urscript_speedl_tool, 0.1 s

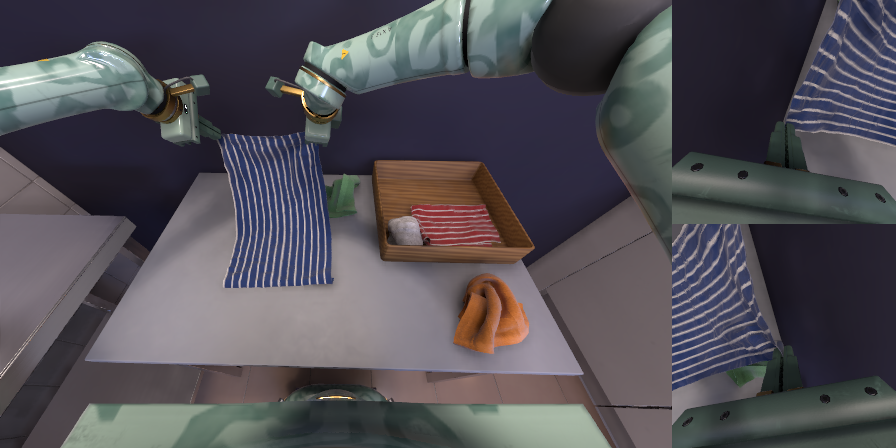R -52 293 505, -17 78 60, 6 -60 80, 2. L -296 293 507, 18 78 60, 9 60 -80, 1. Base. Head 0 52. Camera 1337, 0 79 61, 100 0 0

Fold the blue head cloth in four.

speedl(in_tool([-0.002, 0.046, 0.036, -0.09, -0.02, 0.02]), a=5) # right
rq_move(242) # right
speedl(in_tool([-0.003, -0.044, 0.034, 0.11, 0.00, -0.01]), a=5) # left
rq_move(255) # left
set_base([0.000, 0.000, 0.00])
set_head([0.00, 0.00])
